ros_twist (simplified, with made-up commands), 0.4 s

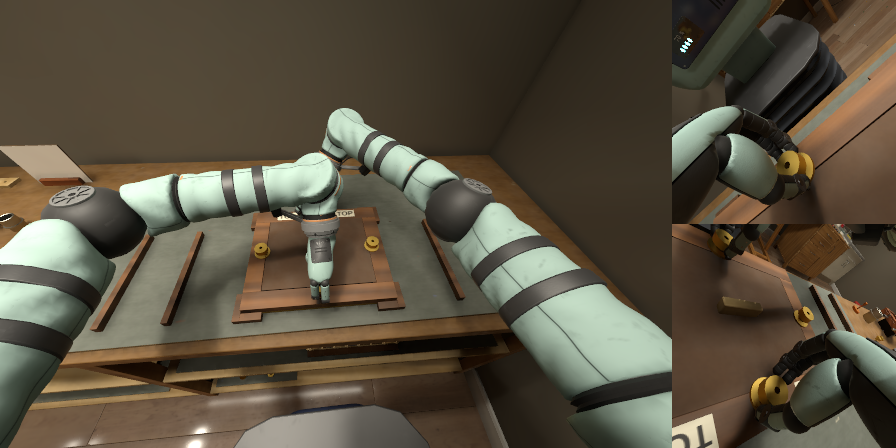R 583 1 55, 0 0 -100, -57 82 0, 33, tips 13 16 104, 20 62 105, 5 62 106. L 385 -1 54, 0 0 -100, 100 7 0, 21, tips 14 -22 105, 20 -55 106, 5 -56 105. Base. Camera 185 -6 461, 66 -8 -75, -9 -100 2

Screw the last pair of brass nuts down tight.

right_twist: {linear: {x: 0.000, y: -0.002, z: 0.000}, angular: {x: 0.01, y: 0.01, z: -0.01}}
right_gripper: {position: 0.026}
right_thumb: {thumb_x: 0.000, thumb_y: 0.013, thumb_z: 0.000}
right_index: {index_x: 0.000, index_y: -0.012, index_z: 0.000}
right_middle: {middle_x: 0.003, middle_y: -0.013, middle_z: 0.000}
left_twist: {linear: {x: -0.002, y: -0.002, z: 0.000}, angular: {x: 0.00, y: 0.00, z: 0.02}}
left_gripper: {position: 0.006}
left_thumb: {thumb_x: 0.001, thumb_y: 0.025, thumb_z: 0.007}
left_index: {index_x: 0.003, index_y: -0.012, index_z: 0.004}
left_middle: {middle_x: 0.000, middle_y: -0.010, middle_z: 0.003}
cmd_vel: {linear: {x: 0.000, y: 0.000}, angular: {z: 0.000}}
